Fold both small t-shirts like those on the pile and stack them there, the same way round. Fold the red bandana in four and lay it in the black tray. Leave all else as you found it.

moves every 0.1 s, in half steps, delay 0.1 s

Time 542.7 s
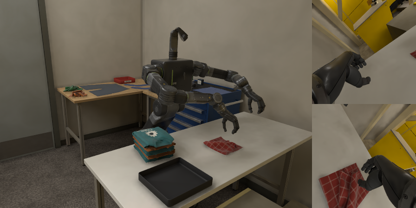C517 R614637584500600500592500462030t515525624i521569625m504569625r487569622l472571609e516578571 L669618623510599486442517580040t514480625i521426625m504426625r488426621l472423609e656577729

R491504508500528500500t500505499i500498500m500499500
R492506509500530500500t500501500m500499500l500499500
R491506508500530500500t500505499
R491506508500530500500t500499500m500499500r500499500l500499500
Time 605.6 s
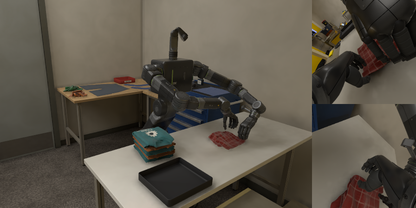C517 R626648629500600500581500559039t515520624i521573625m504574625r487574622l472576610e535591587 L646655604495600496581507559034t515477624i521429625m504429625r487428622l472427609e651590689

R448452470t500497500i500503500m500503500r500503500l500502500e455472454 L499480503502500496500
R446460466 L498480501502500496500i500499500
R445470465500502500500m500501500 L497478499502500496500
R445476465 L499478498t500501500i500498500m500499500r500499500l500499500
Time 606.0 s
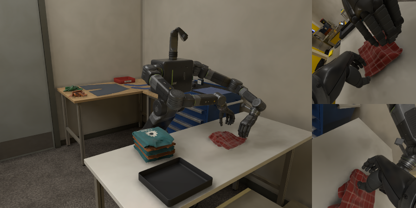C517 R616639622500600500581500558044t515517624i521576625m504577625r487577622l472578610e525587578 L646652605497600498581504559036t515479624i521428625m504427625r487427622l472425609e652588690

R446480462 L500476496501500497500
R447480459 L498476492t500502500m500498500r500498500l500498500
R445482456500502500500 L497476490
R445484456 L497476488502500499500i500499500
